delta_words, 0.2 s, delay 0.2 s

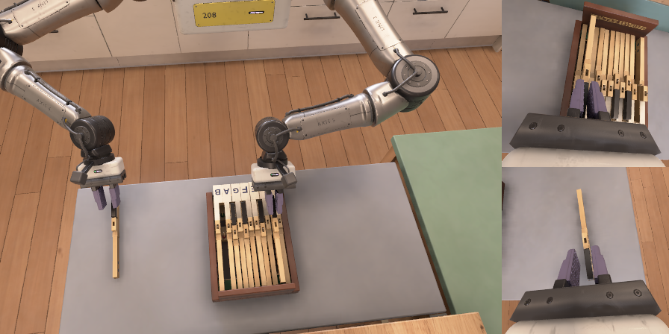R -323 807 324, 13 68 -72, -99 0 -17, 23. L 78 770 302, 8 68 -73, -99 0 -11, 10. Camera 871, 3 88 47, 100 -3 0

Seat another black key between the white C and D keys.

R right 1 down 9 near 2 tipaway 0 L down 10 tipaway 0 close 10
